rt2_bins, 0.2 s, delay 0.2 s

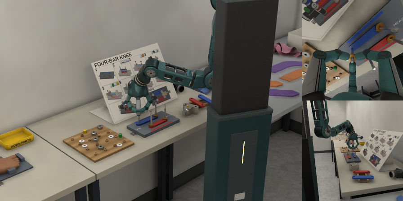R 229 312 74, 1 -1 -100, -73 -69 0, 17, tips 0 -17 136, 14 8 136, -15 9 136. Base. Camera -1654 836 1052, 87 -27 -42, -30 -95 -1

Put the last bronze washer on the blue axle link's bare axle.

0 128 128 116 128 128 128 251 128 128 128 128 128 128 128 128 128 128 128 128
